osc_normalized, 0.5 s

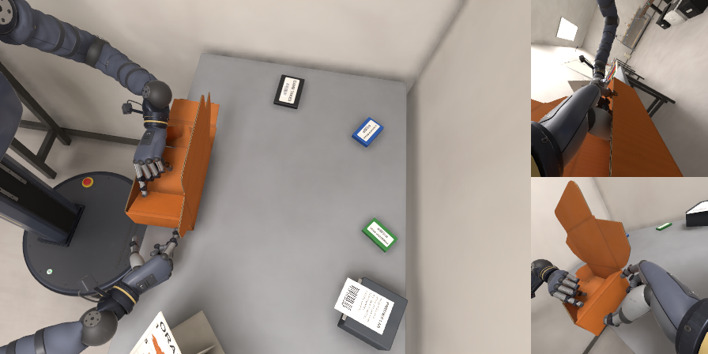R 485 -114 885, -30 84 -45, 93 37 8, 58, tips 15 -2 125, 15 96 125, 6 44 74, -10 41 66, -21 39 59. L 427 46 839, 31 -46 -83, 20 89 -42, 70, tips 14 11 123, 16 -106 124, 6 -43 74, -10 -40 67, -21 -39 60. Base. Camera 762 -294 1732, -5 41 -91, 98 18 2

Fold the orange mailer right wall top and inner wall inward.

[-0.124, 0.032, 0.043, -0.075, -0.461, 0.286, -0.19, 0.000, 0.000, 0.000, 0.000, 0.000, 0.000, 0.000, 0.000, 0.000, 0.000, 0.000, 0.000, 0.000, 0.000, 0.000, 0.000, 0.000, 0.000, 0.000, 0.000, 0.000, -0.60, 0.004, 0.007, -0.002, 0.000, 0.000, 0.000, 0.000, 0.000, 0.000, 0.000, 0.000, 0.000, 0.000, 0.000, 0.000, 0.000, 0.000, 0.000]
